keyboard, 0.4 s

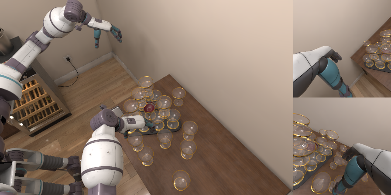R -138 889 420, 1 100 -1, 96 -1 29, 111, tips 21 -8 153, 30 124 155, 5 124 155. L -306 717 926, 0 100 0, -96 0 -29, 119, tips 21 13 152, 30 -130 154, 6 -130 154. Camera 1123, -9 81 58, 99 11 0

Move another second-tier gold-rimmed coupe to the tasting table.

R> a25 r24 w88 i1 e14
